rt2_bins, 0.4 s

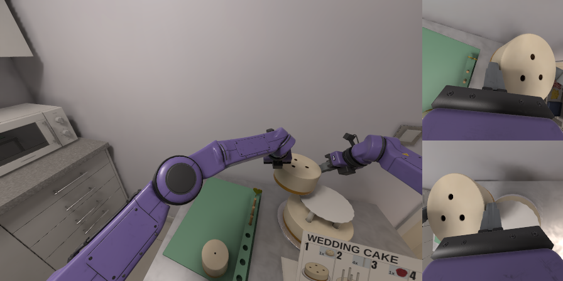R 740 -262 301, 46 32 -83, 30 -93 -20, 0. L 707 -79 303, 54 -14 -83, 6 -98 20, 0. Base. Camera 141 27 720, 82 27 -50, 31 -95 0

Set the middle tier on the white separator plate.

0 128 128 128 128 128 128 255 128 128 128 128 128 128 255 128 128 125
